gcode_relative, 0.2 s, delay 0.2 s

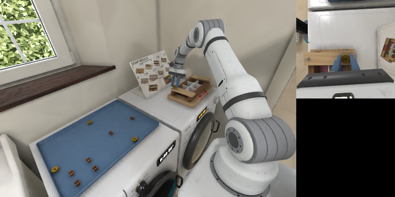R 568 -374 963, -4 34 -94, 100 9 -1, 26. Base. Camera 78 351 1424, 61 -57 -54, -71 -70 -7

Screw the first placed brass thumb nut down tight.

G91 G1 X0.0 Y0.0 Z0.0 A0.0 B0.0 C0.0 S36.5
